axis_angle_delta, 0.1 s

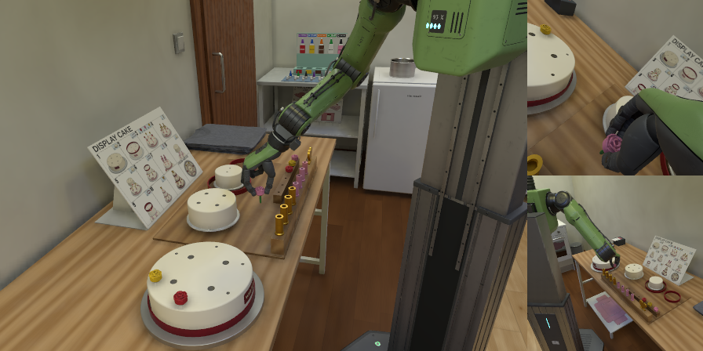R 305 -373 154, -2 2 -100, 79 -62 -3, 20, tips 15 27 124, 24 62 125, 6 62 126, -10 42 56. Base. Camera 856 431 676, -52 -73 -44, -81 59 -3

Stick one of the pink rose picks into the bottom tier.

position: 4.5 4.9 0.1; rotation: -0.06 -0.13 0.99 10.1; gripper: 0.5; thumb: 0.1 1.6 -0.5; index: -0.2 -0.9 -0.3; middle: -0.1 -0.8 -0.3; ring: 0.0 0.0 0.0
base: 0.0 0.0 0.0
